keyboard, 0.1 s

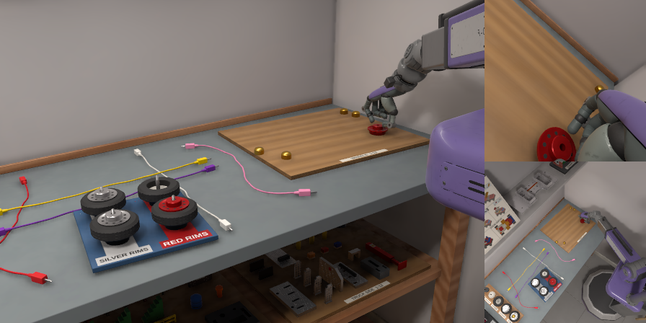R 357 417 1269, 0 100 0, -49 0 87, 16, tips 17 23 104, 17 72 105, 7 36 87, -9 31 79, -18 32 70. Base. Camera 447, -1 37 93, 100 3 0

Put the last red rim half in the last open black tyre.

> f2 x1
